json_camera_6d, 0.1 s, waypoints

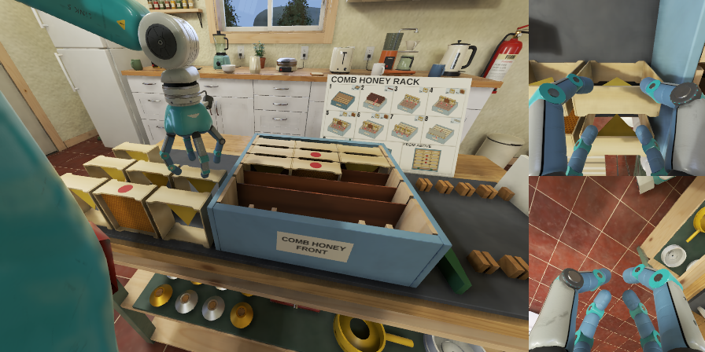R 468 247 -103, 3 83 56, 40 -53 75, 22, tips 0 -18 123, 18 0 123, 0 18 123, -18 0 123. L -141 -26 420, 0 83 56, 83 -31 46, 68, tips 0 41 123, 41 0 123, 0 -41 123, -40 0 123. Base. Head 46 34. Camera 359, 0 -83 -56
{"right": {"position": [0.468, 0.247, -0.103], "rotation": [-0.918, -0.202, 0.341, 0.396, -0.526, 0.753], "gripper": 0.022, "thumb": [0.000, -0.018, 0.123], "index": [0.018, 0.000, 0.123], "middle": [0.000, 0.018, 0.123], "ring": [-0.018, 0.000, 0.123]}, "left": {"position": [-0.141, -0.026, 0.420], "rotation": [-0.551, -0.466, 0.693, 0.835, -0.306, 0.458], "gripper": 0.068, "thumb": [0.000, 0.041, 0.123], "index": [0.041, 0.000, 0.123], "middle": [0.000, -0.041, 0.123], "ring": [-0.040, 0.000, 0.123]}, "base": [0.000, 0.000, 0.000], "head": [0.799, 0.599]}

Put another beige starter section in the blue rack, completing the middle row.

{"right": {"position": [0.469, 0.247, -0.103], "rotation": [-0.918, -0.196, 0.345, 0.395, -0.520, 0.757], "gripper": 0.022, "thumb": [0.000, -0.018, 0.123], "index": [0.019, 0.000, 0.123], "middle": [0.000, 0.018, 0.123], "ring": [-0.018, 0.000, 0.124]}, "left": {"position": [-0.142, -0.016, 0.426], "rotation": [-0.543, -0.467, 0.698, 0.840, -0.298, 0.454], "gripper": 0.068, "thumb": [0.000, 0.041, 0.123], "index": [0.041, 0.000, 0.123], "middle": [0.000, -0.041, 0.123], "ring": [-0.040, 0.000, 0.123]}, "base": [0.000, 0.000, -0.001], "head": [0.786, 0.599]}
